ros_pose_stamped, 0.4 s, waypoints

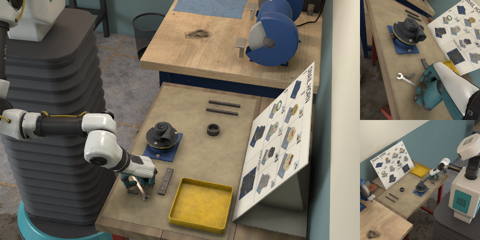R 415 -403 7, -2 -2 -100, 81 58 -3, 6, tips 17 32 106, 18 62 108, 6 43 74, -10 40 66, -22 39 60. Base. Camera 683 -1252 1010, -13 75 -65, 98 17 0
pose: {position: {x: 0.4147, y: -0.4027, z: 0.0075}, orientation: {x: -0.459, y: -0.888, z: 0.014, w: 0.006}}
gripper: {position: 0.0060}
thumb: {thumb_x: 0.0173, thumb_y: 0.0318, thumb_z: 0.1063}
index: {index_x: 0.0179, index_y: 0.0622, index_z: 0.1077}
middle: {middle_x: 0.0061, middle_y: 0.0434, middle_z: 0.0743}
ring: {ring_x: -0.0101, ring_y: 0.0405, ring_z: 0.0661}
little: {little_x: -0.0216, little_y: 0.0390, little_z: 0.0597}
base: {forward: 0.0000, left: 0.0000, turn_left: 0.000}

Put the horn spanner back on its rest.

pose: {position: {x: 0.4141, y: -0.4031, z: -0.0026}, orientation: {x: -0.458, y: -0.889, z: 0.014, w: 0.008}}
gripper: {position: 0.0056}
thumb: {thumb_x: 0.0173, thumb_y: 0.0317, thumb_z: 0.1063}
index: {index_x: 0.0179, index_y: 0.0626, index_z: 0.1079}
middle: {middle_x: 0.0060, middle_y: 0.0432, middle_z: 0.0741}
ring: {ring_x: -0.0095, ring_y: 0.0406, ring_z: 0.0664}
little: {little_x: -0.0211, little_y: 0.0388, little_z: 0.0596}
base: {forward: 0.0001, left: -0.0001, turn_left: 0.000}
